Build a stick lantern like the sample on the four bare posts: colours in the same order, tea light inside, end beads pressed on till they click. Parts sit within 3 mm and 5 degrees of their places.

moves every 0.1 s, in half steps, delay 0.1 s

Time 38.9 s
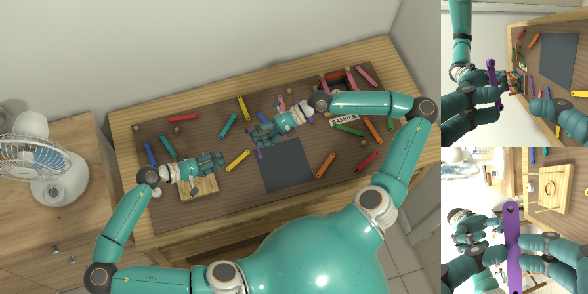C565 R505834409416541465540591511010t500485630i512512631m488512630e628816422 L480833390587538531460592498028t500523629i512478630m488478630e403814301

R532502517511508462500 L478504497495512536500
R532504517511506462500 L478504497495512536500
R530506517509506464500 L480504499497512534500
R530504515509506464500 L480504499497512534500
R530504515511506462500 L480504497495512536500
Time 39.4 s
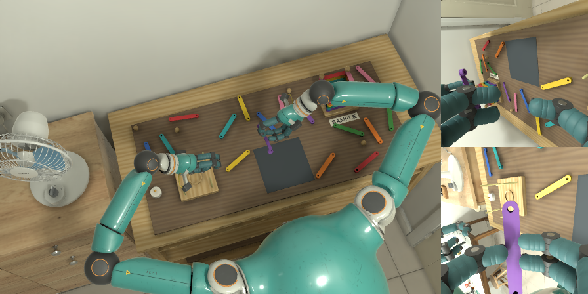C565 R515836414434571475569571515010t500485630i512512631m488512630e627805421 L474835389573565520433574501028t500523629i512478630m488478630e404809308

R530504513511506462500 L480504497495512536500
R528506515511508464500 L480504497495512536500
R528508515511508464500e468476507 L480506499495512536500
R530506515511506462500e466474507 L480506499495512536500
R530506515509506462500e464476507 L480506497497514534500
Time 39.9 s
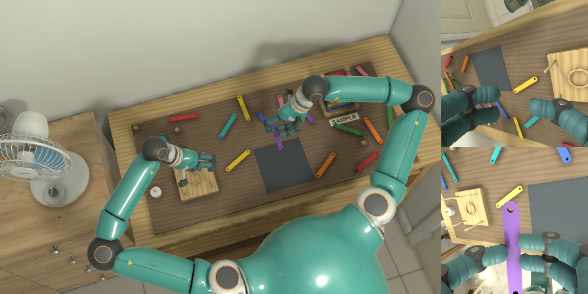C565 R523838419461591487590541516010t500485630i512512631m488512630e621799422 L468837388549587510413548507028t500523629i512478630m488478630e406805316

R528506515509506462500 L480506497497514534500
R528508515511506464500 L482508497495512534500e515476528
R528508515511506464500 L482506497495512536500e515478528
R528508515511506466500 L482506497497512536500e515482528
R518506509507504478500 L480508497497512536500
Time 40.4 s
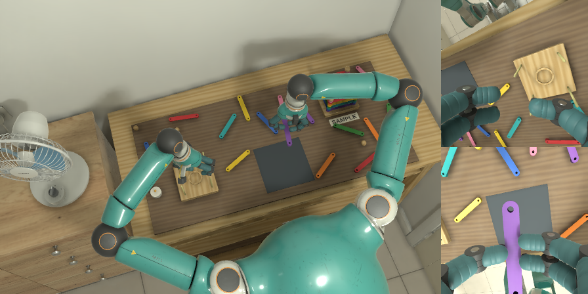C565 R532840423493600498599507512010t500485630i512512631m488512630e611794424 L461839387519598503403518517028t500523629i512478630m488478630e410799324

R506500502502502492500 L482504497497512532500
R500500500 L490504496497508520500
L498502500498502508500
hold
L500500500
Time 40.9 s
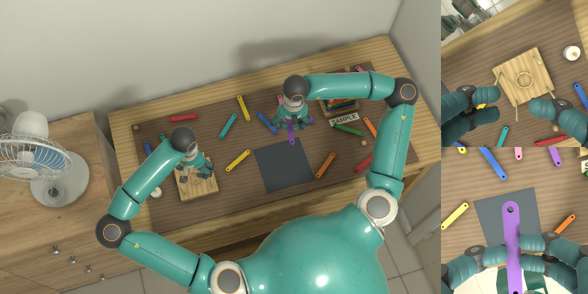C565 R534840424500600500599500511010t500485630i512512631m488512630e608793425 L458840386500600500403500523028t500523629i512478630m488478630e413797329

hold
B501505500
B503514501
B504522502
B504525503
B504523503
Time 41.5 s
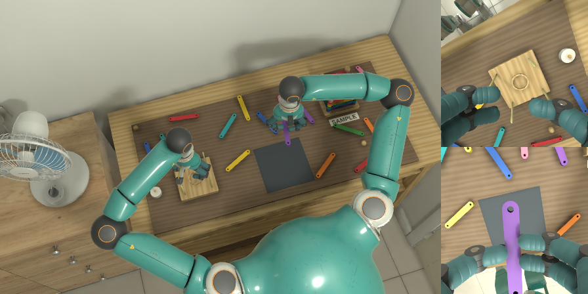C565 R529840423500600500599500511010t500485630i512512631m488512630e603793424 L453840385500600500403500523028t500523629i512478630m488478630e408797327

B503516502
B501507500
hold
hold
R502500500
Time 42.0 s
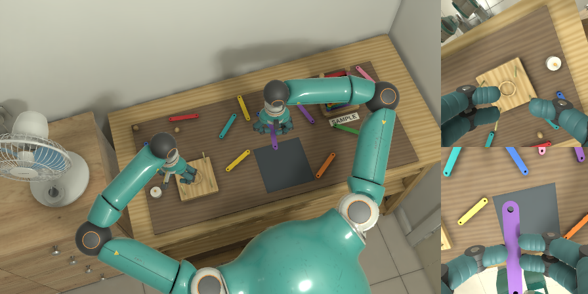C565 R521840420500600500599500512010t500485630i512512631m488512630e595793422 L445840382500600500403500523028t500523629i512478630m488478630e400797324

hold
hold
hold
hold
R466510491500498500500 L481508475500492500500
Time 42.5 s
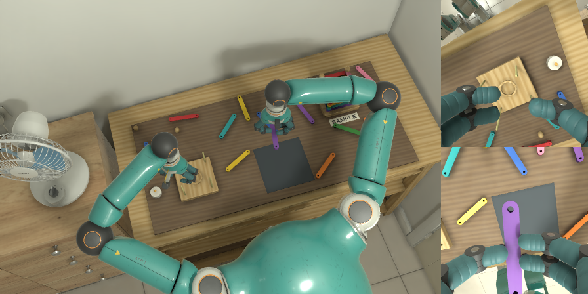C565 R521840420500600500599500512010t500485630i512512631m488512630e595793422 L446840382500600500403500523028t500523629i512478630m488478630e401797325

R429520480500496500500 L461516449500484500500
R407526471500494500500 L444522428500478500500
R399528469500494500500 L438524418500474500500
R397530471502492500500e396504503 L436526414500472500500
R399530471502492500500e398504495 L436528414500472500500
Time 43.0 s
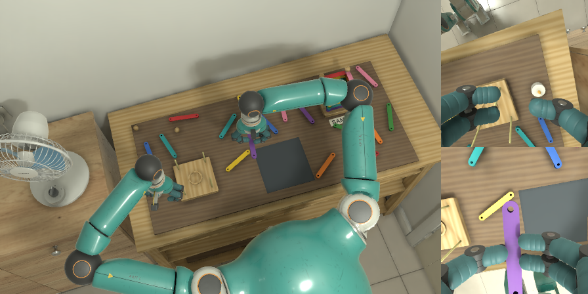C565 R501846414500600500599500516010t500485630i512512631m488512630e577794425 L433845366500600500400500505028t500523629i512478630m488478630e395799306

R397528471500494502500e398510489 L435528412500472500500
R397530471500494502500i500493496m500495498e399514483 L435528412498472500500
R399528471500492500500 L436526414498472500500
R397528471500492500500 L436526416498474502500
R399530469502494502500 L446522428500476502500
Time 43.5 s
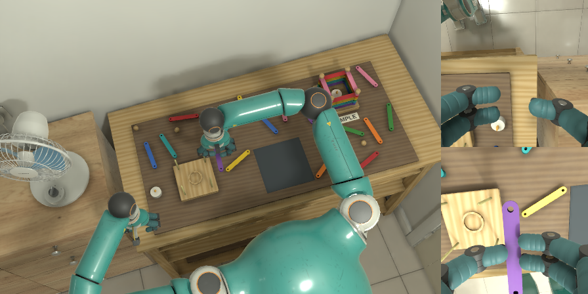C565 R476853407501600500597499523010t500485630i512512631m488512631e549797421 L418852345500600500402500481028t500523629i512478630m488478630e398800273

R399530471502494502500 L458516443500482500500
R409526475502494502500 L477508469500490500500
R425522478500494502500 L492504490
R456512487
hold
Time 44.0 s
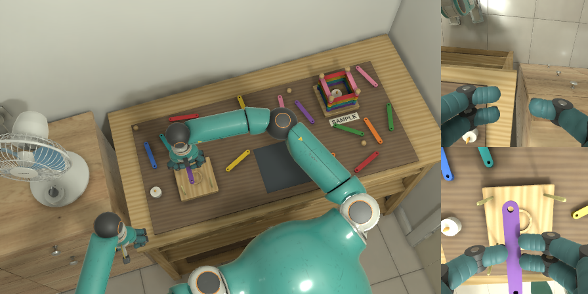C565 R451860399501600500596500528010t500485630i512512631m488512631e525803409 L409856332500600500405500468028t500523629i512478630m488478630e404799258

hold
hold
R476504497500502500500
R454508493
R462512491
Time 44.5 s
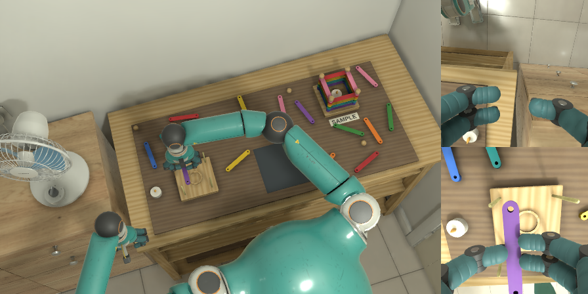C565 R446861399500600500596500528010t500485630i512512631m488512631e521804406 L409856333500600500405500468028t500523629i512478630m488478630e404799258

R482514497
R494516500
R498516500
R500518498
R500524498
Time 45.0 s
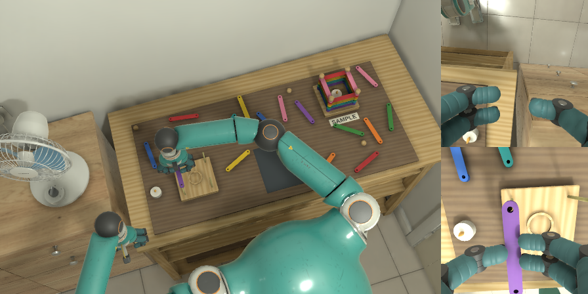C565 R442865398500600500596500528010t500485630i512512631m488512631e516807401 L409856333500600500405500468028t500523629i512478630m488478630e404799258

R500538500
R500548500
R500554500
R500554500
R500554500
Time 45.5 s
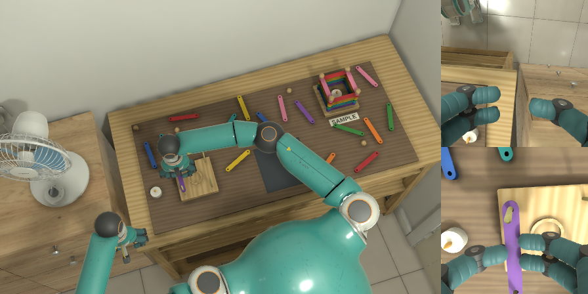C565 R442877398500600500596500528010t500485630i512512631m488512631e516813402 L409856333500600500405500468028t500523629i512478630m488478630e404799258

R502552500t500506496i500495497m500496498
R500534500t500502499i500498499m500499500
R500514500t500499500i500501500m500501500
Rt500498500i500502500m500502500
Rt500496500i500504500m500504500
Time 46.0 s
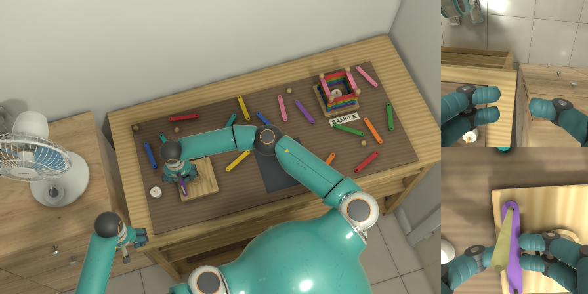C565 R442886398500600500596500528010t500485630i512512631m488512631e516818403 L409856333500600500405500468028t500523629i512478630m488478630e404799258

R500500502t500492500i500509500m500509500
Rt500494500
hold
hold
hold
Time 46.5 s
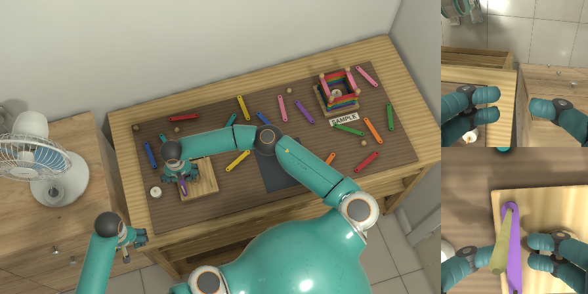C565 R442886398500600500596500528026t500477629i512521631m488521631e516819403 L409856333500600500405500468028t500523629i512478630m488478630e404799258

R500486500
R502468500
R514444508
R530430517500498500500
R547420531500496500500
